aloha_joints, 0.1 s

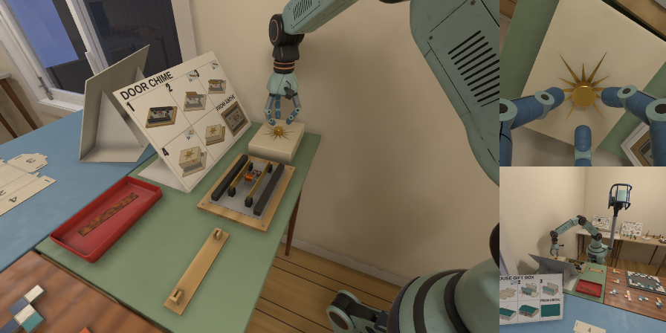R joints 24 34 74 5 63 -44, 523 -235 903, 0 1 -100, 95 31 0, 42, tips 0 -29 147, 25 14 147, -25 15 147. Torso joints 194. Base. Camera 133 328 1255, 53 -56 -63, -74 -68 -2
[0.420, 0.598, 1.291, 0.092, 1.093, -0.773, 0.29, 0.000, -0.029, 0.147, 0.025, 0.014, 0.147, -0.025, 0.015, 0.147, 0.194, 0.000, 0.000, 0.000]

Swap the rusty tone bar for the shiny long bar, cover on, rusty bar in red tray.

[0.420, 0.602, 1.296, 0.092, 1.084, -0.777, 0.30, 0.000, -0.029, 0.147, 0.025, 0.015, 0.147, -0.025, 0.015, 0.146, 0.194, 0.000, 0.000, 0.000]
